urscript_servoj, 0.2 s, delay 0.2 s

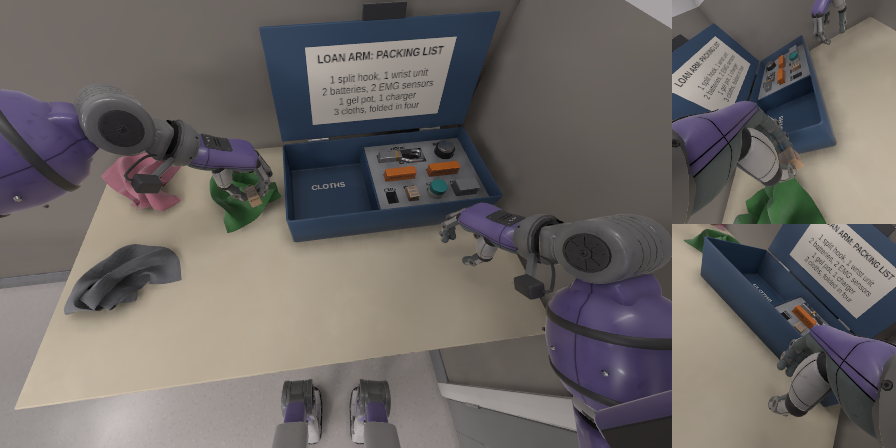R joints 11 22 15 138 40 -87 -14, 359 -235 843, 1 0 -100, 90 43 1, 38, tips 15 20 125, 24 74 125, 6 73 126, -10 40 66. L joints 92 65 -79 115 87 -47 -18, 455 165 889, 1 -1 -100, -46 89 -1, 18, tips 15 -32 124, 23 -64 125, 6 -64 125, -10 -42 56. Torso joints 421. Base. Head 0 60. Camera 156 0 1286, 50 0 -87, 0 -100 0
servoj([0.1910, 0.3812, 0.2560, 2.4115, 0.6951, -1.5223, -0.2498]) # right
rq_move(154) # right
set_thumb([0.015, 0.020, 0.125]) # right
set_index([0.024, 0.074, 0.125]) # right
set_middle([0.006, 0.073, 0.126]) # right
set_ring([-0.010, 0.040, 0.066]) # right
servoj([1.6073, 1.1375, -1.3854, 1.9996, 1.5101, -0.8250, -0.3161]) # left
rq_move(209) # left
set_thumb([0.015, -0.032, 0.124]) # left
set_index([0.023, -0.064, 0.125]) # left
set_middle([0.006, -0.064, 0.125]) # left
set_ring([-0.010, -0.042, 0.056]) # left
set_torso([0.421])
set_base([0.000, 0.000, 0.0000])
set_head([-0.0011, 1.0488])

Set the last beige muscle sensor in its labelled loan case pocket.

set_ring([-0.010, 0.041, 0.065]) # right
servoj([1.6437, 1.0167, -1.3712, 1.9857, 1.4881, -0.8914, -0.2664]) # left
rq_move(248) # left
set_thumb([0.016, -0.044, 0.120]) # left
set_index([0.023, -0.059, 0.124]) # left
set_middle([0.006, -0.058, 0.123]) # left
